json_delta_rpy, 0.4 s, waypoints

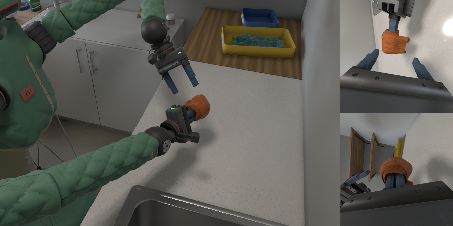R 795 -113 160, 52 84 -11, 31 -31 -90, 4. L 745 -51 210, 55 -38 -75, -65 37 -66, 93. Base. Camera 792 -895 840, -8 74 -66, 99 12 2

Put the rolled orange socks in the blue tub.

{"right": {"position": {"x": 0.4, "y": 0.2, "z": 0.4}, "rotation": {"roll": 0.1, "pitch": 0.1, "yaw": 0.0}, "grip": 0.00}, "left": {"position": {"x": 43.0, "y": -20.9, "z": 18.6}, "rotation": {"roll": 12.2, "pitch": 25.7, "yaw": 0.6}, "grip": 0.90}, "base": {"forward": 0.1, "left": 0.1, "turn_left": 0.1}}
